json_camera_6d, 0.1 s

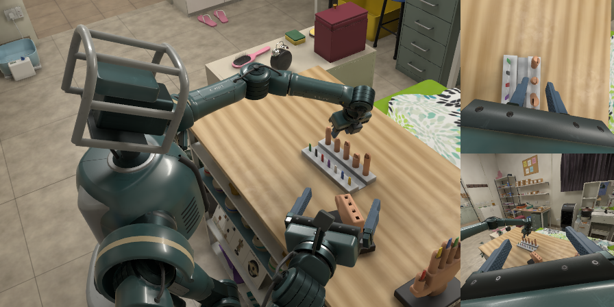R 190 83 843, 44 -58 69, 88 13 -46, 110. L 347 -68 1527, -7 39 92, 93 -30 20, 36. Base. Camera 1878, -10 -74 -66
{"right": {"position": [0.190, 0.083, 0.843], "rotation": [-0.179, -0.808, -0.561, 0.878, 0.126, -0.462], "gripper": 0.110}, "left": {"position": [0.347, -0.068, 1.527], "rotation": [-0.352, -0.872, 0.339, 0.933, -0.298, 0.201], "gripper": 0.036}, "base": [0.000, 0.000, 0.000]}

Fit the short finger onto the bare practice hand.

{"right": {"position": [0.190, 0.083, 0.843], "rotation": [-0.179, -0.808, -0.561, 0.878, 0.126, -0.461], "gripper": 0.110}, "left": {"position": [0.344, -0.055, 1.548], "rotation": [-0.350, -0.876, 0.331, 0.933, -0.296, 0.203], "gripper": 0.029}, "base": [0.000, 0.000, 0.000]}
